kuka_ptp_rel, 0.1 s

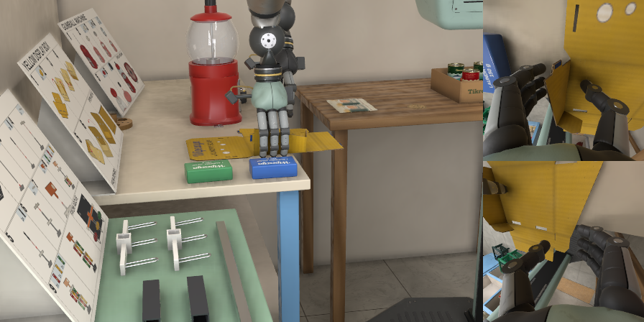R joints 89 50 -111 118 -51 1 -133, 427 -131 54, -3 38 -92, 30 -88 -37, 44, tips 0 -31 145, 23 30 147, 0 30 147, -23 30 146. L joints 94 16 -118 101 -67 -1 -85, 464 82 22, -1 8 -100, 18 -98 -8, 55, tips 0 37 144, 23 -36 147, 0 -36 147, -23 -36 147. Torso joints 719. Base. Camera 456 1525 460, 5 -95 -31, -100 -4 -3

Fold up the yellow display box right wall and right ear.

R: PTP_REL {A1 -2.00, A2 2.37, A3 -0.53, A4 -0.24, A5 2.95, A6 1.13, A7 -3.90}
L: PTP_REL {A1 -0.01, A2 0.00, A3 -0.01, A4 -0.06, A5 0.02, A6 0.03, A7 -0.06}
L: GRIP(57.4)
